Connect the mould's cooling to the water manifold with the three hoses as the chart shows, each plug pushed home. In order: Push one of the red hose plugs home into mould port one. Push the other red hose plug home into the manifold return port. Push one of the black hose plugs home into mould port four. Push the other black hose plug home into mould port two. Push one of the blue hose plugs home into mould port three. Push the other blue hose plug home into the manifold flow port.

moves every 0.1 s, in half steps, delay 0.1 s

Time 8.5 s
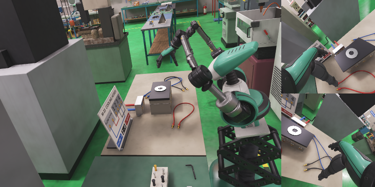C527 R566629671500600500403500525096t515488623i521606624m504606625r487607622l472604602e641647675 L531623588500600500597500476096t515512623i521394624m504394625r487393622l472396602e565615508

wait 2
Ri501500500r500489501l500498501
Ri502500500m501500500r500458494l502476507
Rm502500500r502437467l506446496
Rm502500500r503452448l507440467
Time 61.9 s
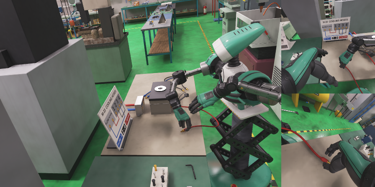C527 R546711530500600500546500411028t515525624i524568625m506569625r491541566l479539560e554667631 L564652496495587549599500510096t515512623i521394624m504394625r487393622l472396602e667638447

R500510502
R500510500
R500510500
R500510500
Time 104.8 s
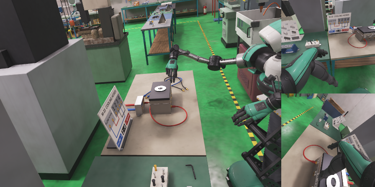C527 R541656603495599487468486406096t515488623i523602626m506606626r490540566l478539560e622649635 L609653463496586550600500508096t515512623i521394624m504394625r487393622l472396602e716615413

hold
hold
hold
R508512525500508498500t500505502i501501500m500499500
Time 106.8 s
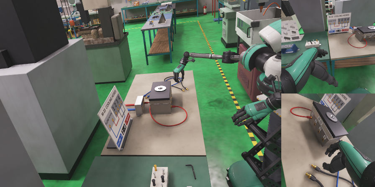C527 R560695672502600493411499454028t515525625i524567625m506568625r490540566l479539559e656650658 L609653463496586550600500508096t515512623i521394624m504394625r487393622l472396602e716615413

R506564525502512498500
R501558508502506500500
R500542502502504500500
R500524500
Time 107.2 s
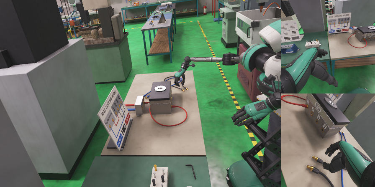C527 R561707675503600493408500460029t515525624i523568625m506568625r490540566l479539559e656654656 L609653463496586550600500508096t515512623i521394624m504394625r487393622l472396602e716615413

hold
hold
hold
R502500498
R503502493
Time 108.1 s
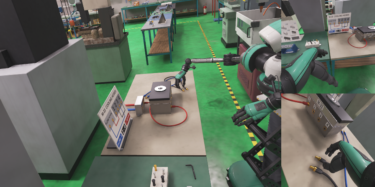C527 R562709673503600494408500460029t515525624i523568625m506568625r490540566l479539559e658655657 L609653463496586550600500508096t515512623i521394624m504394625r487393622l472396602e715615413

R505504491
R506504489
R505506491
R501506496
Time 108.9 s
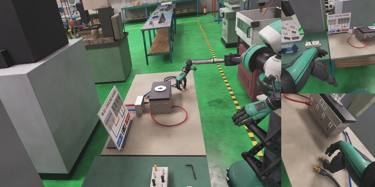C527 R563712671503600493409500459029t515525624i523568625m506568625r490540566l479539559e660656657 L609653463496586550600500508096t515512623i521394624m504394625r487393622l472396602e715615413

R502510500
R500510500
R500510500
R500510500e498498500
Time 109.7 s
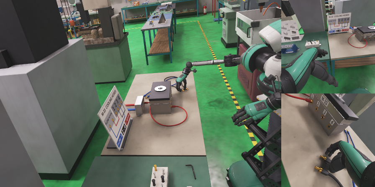C527 R563715671502600493409500459028t515525624i523568625m506568625r490540566l479539559e659657657 L609653463496586550600500508096t515512623i521394624m504394625r487393622l472396602e716615413

hold
R500500500
Rm500501501
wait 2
Rt500502500i500499500m500499501
R502500500t500505500i500496500m500495500
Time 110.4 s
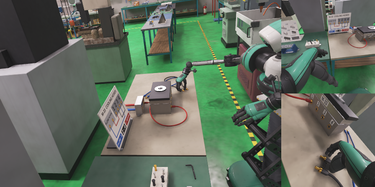C527 R563715671503600493409500459028t515525624i523568625m506568625r490540566l479539559e659657657 L609653463496586550600500508096t515512623i521394624m504394625r487393622l472396602e715615413

hold
Rt500504500i500496500m500495500
Rt500504500i500496500m500495500
Rt500504500i500496500m500495500
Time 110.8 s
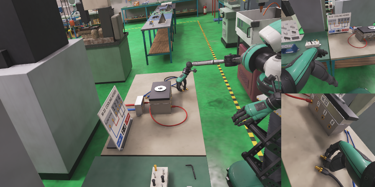C527 R563715671503600493409500459017t515531624i523563625m506561625r490540566l479539559e659656657 L609653463496586550600500508096t515512623i521394624m504394625r487393622l472396602e715615413

Rt500504500i500496500m500495500
Rt500499500i500496500m500501500
Ri500495500m500501500
Rt501510497i500497499m500496498r500500499
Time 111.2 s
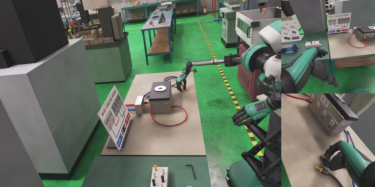C527 R563715671503600493409500459014t515530625i524559626m506560625r490540566l479539559e659656657 L609653463496586550600500508096t515512623i521394624m504394625r487393622l472396602e715615413

Rt502521493i499495497m500491496r500500497l500500498
Rt503528489i498490495m499487494
R500498500t503526490r500500497l501500497
R500482500502510498500t502524491r500500497
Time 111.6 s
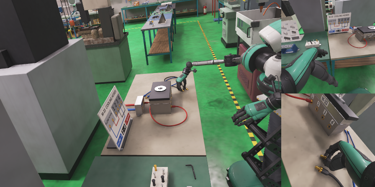C527 R563715671503600493409500459010t515534624i524559625m506559625r490540563l479539557e659656657 L609653463496586550600500508096t515512623i521394624m504394625r487393622l472396602e715615413

R500464500501522496500i498488496r500500497l501501498
R500452498501530496500r500500497l500500498
R499450494501536496500
R500464486499538494500r500501497l500500498
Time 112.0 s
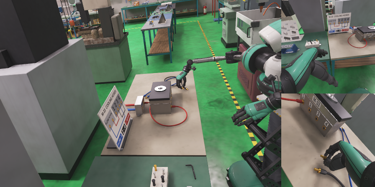C527 R563707671505600493402503479010t515534624i524559625m505559625r490540560l479540554e664648660 L609653463496586550600500508096t515512623i521394624m504394625r487393622l472396602e715615413

R501480480497538494500
R501494480495538495500
R501498480495538495500r500501498l500501498
R503500479495538495500
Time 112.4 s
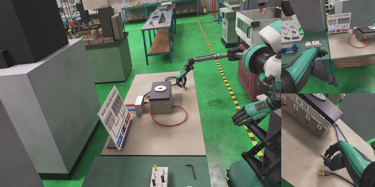C527 R563704667506599489400507506010t515534624i524559625m505559625r490541557l479540552e667646661 L609653463496586550600500508096t515512623i521394624m504394625r487393622l472396602e716615413

R504500477495540495500
R504500477495540493500r499501499l500501499
R502500477495538493500
R503500479495538495500
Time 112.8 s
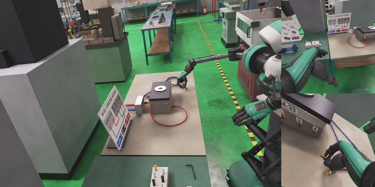C527 R564704662507598483407512534010t515534624i524559625m505559625r490542556l478542551e668646661 L609653463496586550600500508096t515512623i521394624m504394625r487393622l472396602e715615413

R503500479495540495500
R504500479495540495500
R502500477495538495500
R504502477495538495500
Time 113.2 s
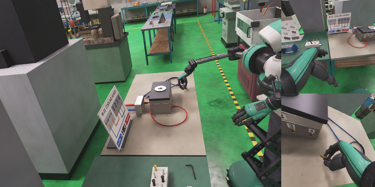C527 R565705657505597478420517558010t515534624i524559625m505559625r490542556l478542551e667644661 L609653463496587550600500508096t515512623i521394624m504394625r487393622l472396602e715615413

R502498477495538495500
R504500479495538493500
R504500477495538493500
R504500479495540495500
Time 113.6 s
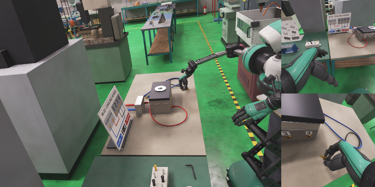C527 R565705652502596473440523577010t515534624i524559625m505559625r490542556l478542551e662635661 L609653463496587550600500508096t515512623i521394624m504394625r487393622l472396602e715615413

R504500477495540495500e466444494
R504500477495538495500
R502500477495538495500
R502498477495538495500
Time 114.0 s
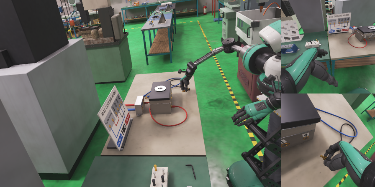C527 R566705647497595470465527590010t515534624i524559625m505559625r490542556l478542551e655624659 L609653463496587550600500508096t515512623i521394624m504394625r487393622l472396602e715616413

R504498477495538493500
R504500477495538493500
R502500477493538495500
R503500479495534495500
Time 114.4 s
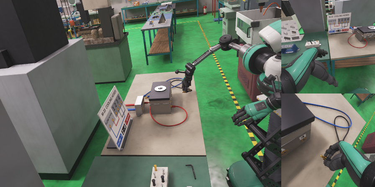C527 R566705643493594468493532595010t515534624i524559625m505559625r490542556l478542551e647618655 L609653463496587550600500508096t515512623i521394624m504394625r487393622l472396602e716616413

R503498483495530497500
R504500487497522496500
R502500489497516496500
R501498494498510498500
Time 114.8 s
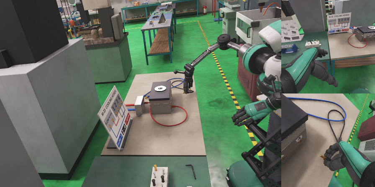C527 R567705639489594467510534593010t515534624i524559625m505559625r490542556l478542551e644616653 L609653463496587550600500508096t515512623i521394624m504394625r487393622l472396602e716616413

hold
hold
hold
R500500500
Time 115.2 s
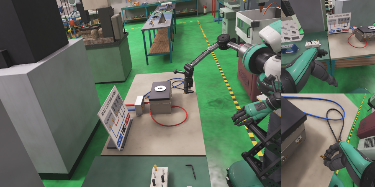C527 R567705639489594467512535593010t515534624i524559625m505559625r490542556l478542551e644616653 L609653463496586550600500508096t515512623i521394624m504394625r487393622l472396602e716616413

hold
hold
Rt504524490i497488495r500501500
hold
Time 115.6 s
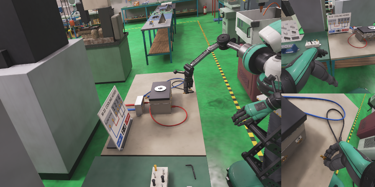C527 R567705639489594467512535593010t515534624i524559625m505559625r490543556l478542551e644616653 L609653463496586550600500508096t515512623i521394624m504394625r487393622l472396602e715616413

hold
hold
hold
hold
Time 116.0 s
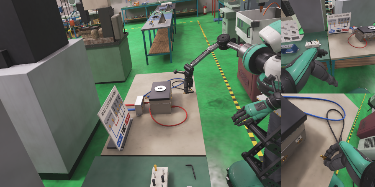C527 R567705639489594467512535593010t515534624i523559625m505559625r490543556l478542551e644616653 L609653463496586550600500508096t515512623i521394624m504394625r487393622l472396602e715616413

hold
hold
hold
hold
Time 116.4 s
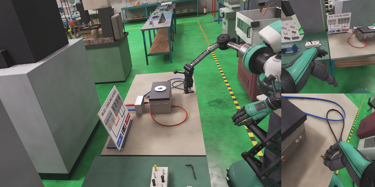C527 R567705639489594467512535593010t515534624i523559625m505559625r490543556l478542551e644616653 L609653463496586550600500508096t515512623i521394624m504394625r487393622l472396602e715616413

hold
hold
hold
hold
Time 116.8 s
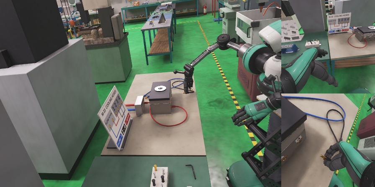C527 R567705639489594467512535593010t515534624i523559625m505559625r490543556l478542551e644616653 L609653463496586550600500508096t515512623i521394624m504394625r487393622l472396602e715616413

Rt503524491
hold
R492500501
R471500507500502500500
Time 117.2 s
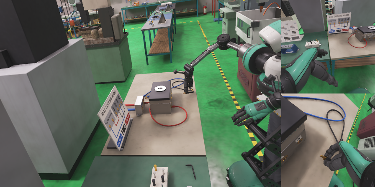C527 R566705639489594467512535593010t515534624i523559625m505559625r490543556l478542551e643616653 L609653463496586550600500508096t515512623i521394624m504394625r487393622l472396602e715616413

R449500511
R437502511500502498500
R437502511
R443500510502502500500
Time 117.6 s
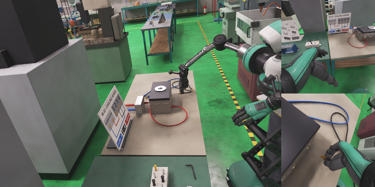C527 R554706642489594467514535593010t515534624i523559625m505559625r490543556l478542551e632615645 L609653463496587550600500508096t515512623i521394624m504394625r487393622l472396602e716616413

R454498506
R466498504
R476498504
R488500502
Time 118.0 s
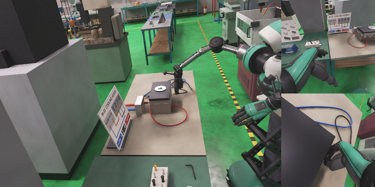C527 R546705643489594468514534593010t515534624i523559625m505559625r490543556l478542551e626616640 L609653463496587550600500508096t515512623i521394624m504394625r487393622l472396602e716616413

hold
hold
hold
R498498502
R494500501t502524490
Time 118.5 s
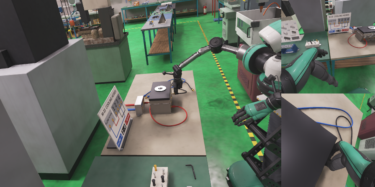C527 R546705643489594468514534593010t515534624i523559625m505559625r490543556l478542551e625616639 L609653463496586550600500508096t515512623i521394624m504394625r487393622l472396602e716616413

R490500502
R488500500
R488498500
R490498500
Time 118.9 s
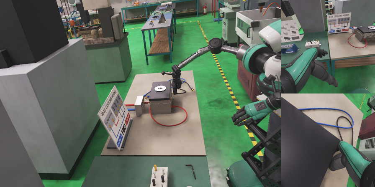C527 R544706644489594468514533593010t514534624i522559625m505559625r490543556l478542551e624617638 L609653463496586550600500508096t515512623i521394624m504394625r487393622l472396602e715616413

hold
R496500499
hold
hold
